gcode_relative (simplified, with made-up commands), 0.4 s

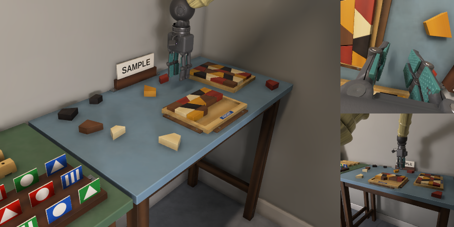R 736 -478 86, 0 1 -100, 92 -39 -1, 40. Camera 440 600 530, 25 -84 -48, -95 -31 4

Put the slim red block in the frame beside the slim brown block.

G91 G1 X65.7 Y-71.6 Z-14.3 A-0.1 B0.2 C-0.3 S39.9
